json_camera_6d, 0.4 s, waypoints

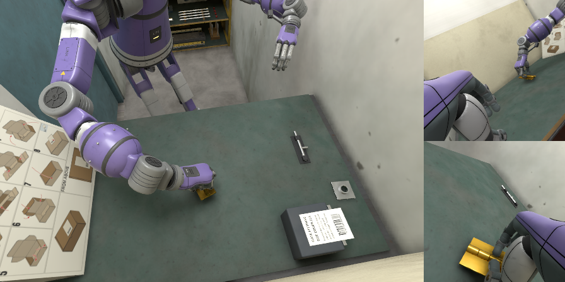R -24 139 701, 20 61 77, 89 -45 12, 1, tips 18 34 106, 19 56 108, 6 45 63, -10 43 56. L 231 -274 825, -17 87 46, 21 -42 88, 30, tips 15 -25 124, 21 -69 125, 4 -70 126, -12 -70 121. Base. Camera 1557, -3 -53 -85
{"right": {"position": [-0.024, 0.139, 0.701], "rotation": [-0.420, -0.657, 0.627, 0.886, -0.447, 0.124], "gripper": 0.001, "thumb": [0.018, 0.034, 0.106], "index": [0.019, 0.056, 0.108], "middle": [0.006, 0.045, 0.063], "ring": [-0.010, 0.043, 0.056]}, "left": {"position": [0.231, -0.274, 0.825], "rotation": [-0.963, -0.246, 0.113, 0.212, -0.422, 0.882], "gripper": 0.030, "thumb": [0.015, -0.025, 0.124], "index": [0.021, -0.069, 0.125], "middle": [0.004, -0.070, 0.126], "ring": [-0.012, -0.070, 0.121]}, "base": [0.000, 0.000, 0.000]}

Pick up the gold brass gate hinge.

{"right": {"position": [-0.019, 0.183, 0.707], "rotation": [-0.416, -0.655, 0.631, 0.888, -0.442, 0.128], "gripper": 0.000, "thumb": [0.018, 0.037, 0.105], "index": [0.020, 0.053, 0.106], "middle": [0.006, 0.045, 0.063], "ring": [-0.010, 0.043, 0.056]}, "left": {"position": [0.231, -0.274, 0.825], "rotation": [-0.962, -0.247, 0.113, 0.212, -0.421, 0.882], "gripper": 0.029, "thumb": [0.015, -0.025, 0.124], "index": [0.022, -0.069, 0.126], "middle": [0.004, -0.069, 0.126], "ring": [-0.012, -0.070, 0.122]}, "base": [0.000, 0.000, 0.000]}
